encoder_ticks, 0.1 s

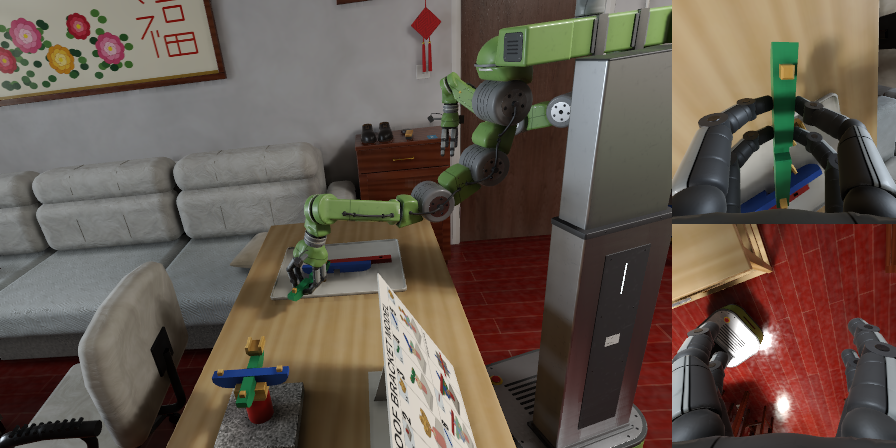R joints -22 59 4 56 110 162 167, 635 41 249, 1 4 -100, 82 -58 -2, 126, tips 18 -74 147, 18 74 147, -18 74 147, -18 -74 147. L joints 87 16 35 53 157 103 -70, 149 783 78, 17 31 -93, 63 69 35, 15, tips 18 14 146, 18 -17 146, -18 -17 146, -18 15 146. Torso joints 709. Base. Camera -879 889 705, 89 -20 -40, -26 -96 -12
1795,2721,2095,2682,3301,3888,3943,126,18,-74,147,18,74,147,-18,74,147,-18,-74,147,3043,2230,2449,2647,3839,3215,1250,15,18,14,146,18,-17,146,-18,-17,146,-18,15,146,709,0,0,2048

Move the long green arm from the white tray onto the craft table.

1795,2720,2096,2683,3300,3888,3942,126,18,-74,147,18,74,147,-18,74,147,-18,-74,147,3119,2253,2452,2603,3844,3259,1075,0,18,3,142,18,-1,140,-18,-1,140,-18,0,140,709,0,0,2048
